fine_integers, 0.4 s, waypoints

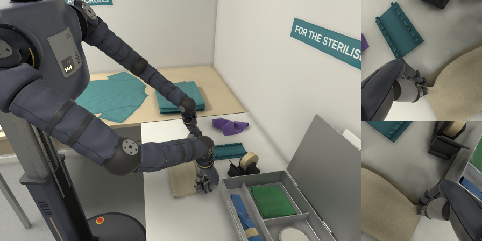R 515 -22 878, -49 -5 -87, 84 23 -49, 0, tips 14 42 126, 21 54 127, 4 52 126, -13 47 122, -28 49 109. L 465 182 878, -46 -18 -87, -86 -16 49, 0, tips 14 -41 125, 22 -52 126, 4 -51 126, -13 -47 121, -27 -49 109. Base. Camera 496 -663 1611, -6 83 -56, 100 6 -1
51479,-2179,87800,-16797,-21458,4941,0,1359,4216,12564,2100,5434,12662,386,5220,12597,-1250,4684,12203,-2768,4915,10930,46522,18204,87791,20791,-16778,-3549,0,1446,-4076,12496,2184,-5232,12618,436,-5052,12588,-1285,-4749,12121,-2710,-4916,10950,0,0,0

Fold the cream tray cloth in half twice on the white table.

52044,-2186,87514,-17428,-22963,3169,2108,1475,2669,12458,2088,6729,12612,376,6555,12578,-1301,6660,12305,-2819,6858,10988,46844,18304,87482,21851,-18229,-2286,1823,1536,-2674,12445,2063,-6463,12546,431,-6379,12466,-1288,-6503,12214,-2801,-6682,10956,10,-1,0
